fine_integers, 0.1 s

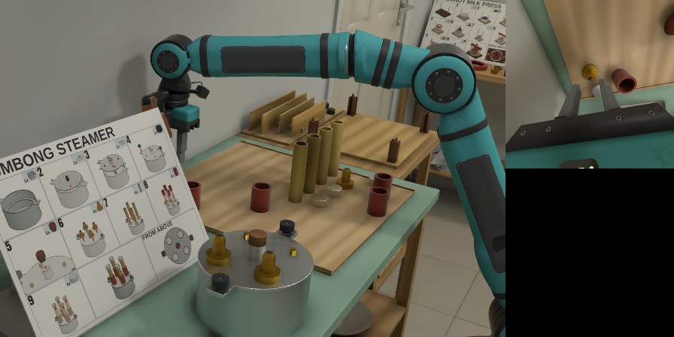R 834 267 922, -1 0 -100, -100 -1 1, 35. Camera -23 1442 1514, 45 -81 -39, -86 -51 7
83439,26730,92208,22261,-22081,-22,3522

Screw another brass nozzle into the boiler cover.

83446,26779,90043,22252,-22119,-16,3522
